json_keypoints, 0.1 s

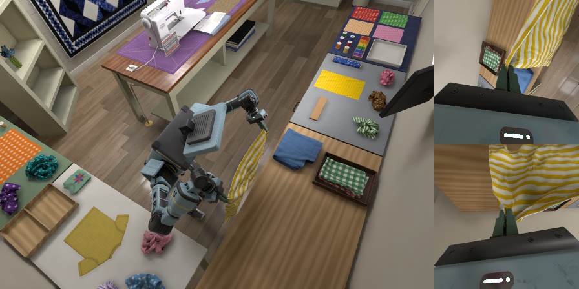R 503 -242 420, 54 10 -83, -24 97 -3, 3. L 509 248 420, 69 -16 -70, -72 -5 -69, 2. Base. Camera 767 -618 1576, -33 46 -82, 87 48 -8
{"right": {"points": [437.9, -254.4, 520.3, 505.6, -252.8, 420.6, 500.2, -230.9, 419.9]}, "left": {"points": [426.3, 267.2, 504.7, 501.4, 247.1, 412.6, 517.1, 248.3, 427.8]}, "base": [0.0, 0.0, 0.000]}

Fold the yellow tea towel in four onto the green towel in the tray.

{"right": {"points": [437.8, -254.4, 520.4, 505.3, -251.6, 420.7, 500.5, -232.2, 420.0]}, "left": {"points": [426.3, 267.2, 504.8, 502.0, 247.2, 413.3, 516.4, 248.3, 427.2]}, "base": [0.1, 0.0, 0.000]}
